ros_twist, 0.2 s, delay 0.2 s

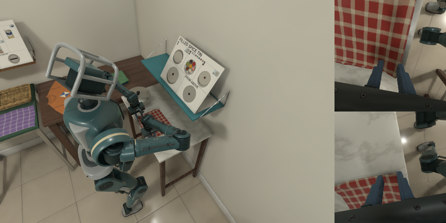R 315 -20 46, 12 3 -99, -99 2 -12, 28. L 316 195 49, 14 2 -99, -99 7 -14, 28. Base. Camera 47 -676 1084, 34 58 -74, 87 -50 1

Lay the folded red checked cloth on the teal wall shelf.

right_twist: {linear: {x: -0.011, y: 0.024, z: -0.003}, angular: {x: -0.07, y: 0.01, z: 0.03}}
right_gripper: {position: 0.028}
left_twist: {linear: {x: -0.007, y: 0.009, z: -0.005}, angular: {x: -0.05, y: 0.02, z: 0.07}}
left_gripper: {position: 0.028}
cmd_vel: {linear: {x: 0.000, y: 0.000}, angular: {z: 0.00}}
